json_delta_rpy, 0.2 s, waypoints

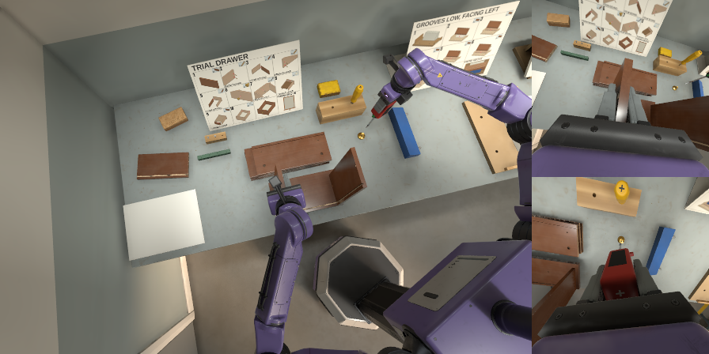R 609 -286 1103, 1 0 -100, -7 -100 0, 46. L 602 166 1157, 62 -34 -71, -40 -91 9, 19. Base. Camera 465 314 2008, 20 -14 -97, -61 -80 -1

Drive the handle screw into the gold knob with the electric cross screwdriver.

{"right": {"position": {"x": -1.6, "y": 0.3, "z": 1.6}, "rotation": {"roll": 0.0, "pitch": -0.1, "yaw": 0.0}, "grip": 0.39}, "left": {"position": {"x": -40.2, "y": -79.1, "z": 2.5}, "rotation": {"roll": -2.1, "pitch": 0.5, "yaw": -0.5}, "grip": 0.00}, "base": {"forward": 0.0, "left": 0.0, "turn_left": -0.1}}
